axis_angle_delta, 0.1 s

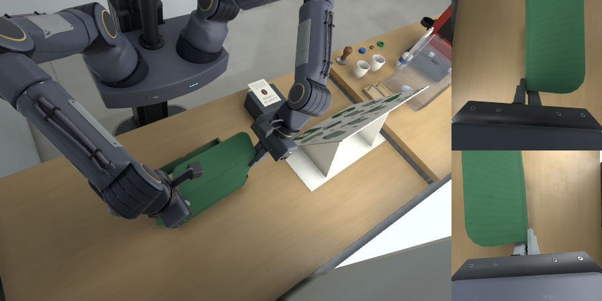R 572 -178 190, -4 42 -91, 100 9 0, 3. L 554 31 191, 0 -42 -91, -100 -1 0, 4. Base. Camera 766 -285 817, -37 37 -85, 51 85 15

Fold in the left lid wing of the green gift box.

right position: 0.0 0.0 0.0; rotation: 0.53 0.85 -0.01 0.1; gripper: 2.0
left position: 0.0 0.0 -0.1; rotation: 0.28 0.76 -0.58 0.1; gripper: 0.0
